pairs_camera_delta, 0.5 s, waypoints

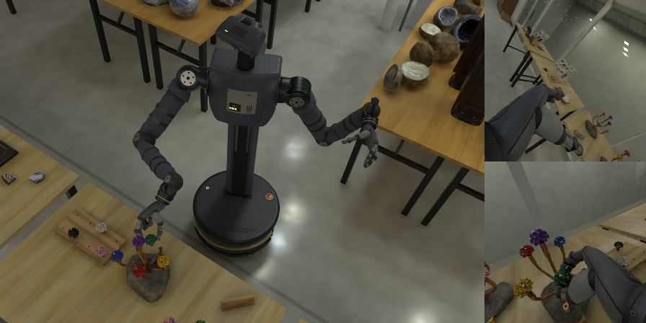R -339 282 1568, 10 100 1, -97 10 -23, 36, tips 15 21 124, 23 71 125, 6 72 126, -11 43 56, -22 42 51. L 432 -38 1614, -79 55 -26, -61 -66 44, 96, tips 15 12 123, 21 -106 124, 4 -106 125, -13 -107 122, -28 -104 102. Base. Camera 1618, 5 -62 -78

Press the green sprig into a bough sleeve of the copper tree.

R: position x=+21 y=+2 z=+8 rotation rx=+0.0 ry=+0.0 rz=-0.1 grip=-15 thumb thumb_x=+1 thumb_y=+14 thumb_z=-2 index index_x=+0 index_y=-6 index_z=-1 middle middle_x=+0 middle_y=-8 middle_z=-2 ring ring_x=+0 ring_y=+0 ring_z=+0 little little_x=+1 little_y=+0 little_z=+1 | L: position x=+0 y=+0 z=+0 | base forward=+0 left=+0 turn_left=+0.0
